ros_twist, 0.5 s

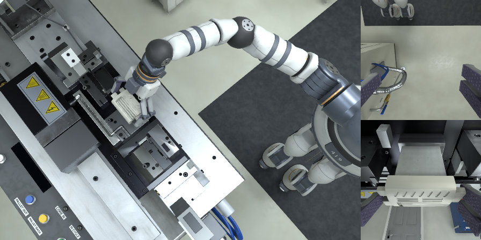R 509 -518 177, 59 0 -81, 0 100 0, 114. L 329 220 219, 0 0 -100, 0 100 0, 120. Camera 564 -190 1206, -14 -19 -97, -77 64 -1

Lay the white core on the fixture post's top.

right_twist: {linear: {x: 0.001, y: 0.000, z: -0.013}, angular: {x: 0.00, y: 0.00, z: 0.00}}
right_gripper: {position: 0.120}
left_twist: {linear: {x: 0.000, y: 0.000, z: 0.000}, angular: {x: 0.00, y: 0.00, z: 0.00}}
left_gripper: {position: 0.120}
